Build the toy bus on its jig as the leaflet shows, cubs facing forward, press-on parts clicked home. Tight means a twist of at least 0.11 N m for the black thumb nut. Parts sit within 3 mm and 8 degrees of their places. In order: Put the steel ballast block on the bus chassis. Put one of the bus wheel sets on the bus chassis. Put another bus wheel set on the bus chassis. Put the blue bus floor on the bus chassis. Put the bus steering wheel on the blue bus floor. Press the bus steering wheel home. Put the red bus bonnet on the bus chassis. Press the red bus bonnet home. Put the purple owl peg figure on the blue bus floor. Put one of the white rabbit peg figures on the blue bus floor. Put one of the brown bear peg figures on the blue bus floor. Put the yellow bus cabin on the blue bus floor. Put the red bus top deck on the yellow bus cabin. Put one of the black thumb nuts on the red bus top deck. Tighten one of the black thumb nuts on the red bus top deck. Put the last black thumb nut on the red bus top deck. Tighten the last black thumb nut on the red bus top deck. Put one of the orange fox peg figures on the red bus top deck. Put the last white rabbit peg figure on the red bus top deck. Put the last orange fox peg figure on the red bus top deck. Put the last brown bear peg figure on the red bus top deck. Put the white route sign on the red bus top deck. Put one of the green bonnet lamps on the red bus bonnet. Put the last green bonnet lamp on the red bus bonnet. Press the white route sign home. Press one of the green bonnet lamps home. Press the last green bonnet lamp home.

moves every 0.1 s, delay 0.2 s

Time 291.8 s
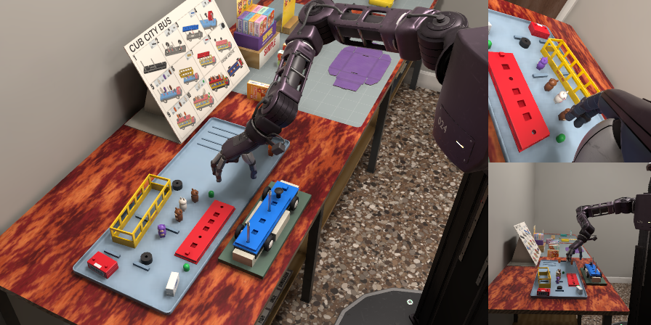C541 R497725491500600500400500496068t513499605i520579606m505580605r492533555l482533550e547657551

B511512500
B520521500
B529531500
B536538501
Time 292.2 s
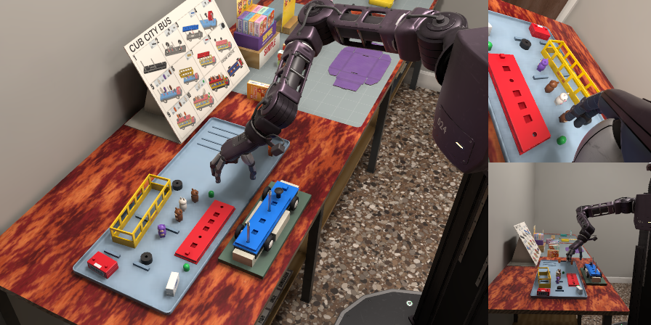C541 R495725489500600499400500496068t513499605i520579606m505580605r492533555l482533550e544657546

B541544501
B544547500
B547550500
B547550500
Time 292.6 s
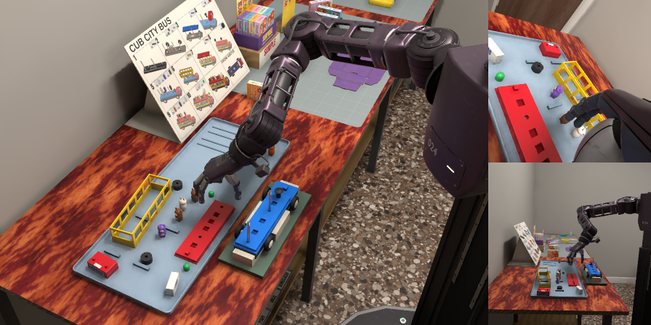C541 R484725468500600500400500495068t513499605i520579606m505580605r492533555l482533550e533657525

B546549501
B543546501
B539541500
B533535500
